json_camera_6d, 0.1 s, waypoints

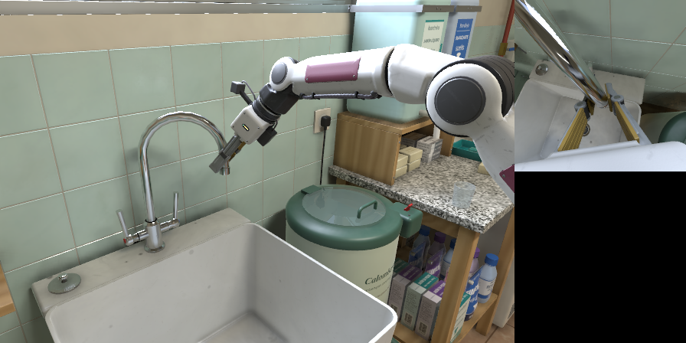R -89 -21 900, -58 59 56, 43 -36 83, 22. Camera 877, 0 -92 -40
{"arm": {"position": [-0.089, -0.021, 0.900], "rotation": [-0.690, -0.722, 0.050, 0.434, -0.358, 0.826], "gripper": 0.022}}

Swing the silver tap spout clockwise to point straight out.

{"arm": {"position": [-0.093, 0.000, 0.851], "rotation": [-0.661, -0.744, 0.099, 0.505, -0.343, 0.792], "gripper": 0.017}}
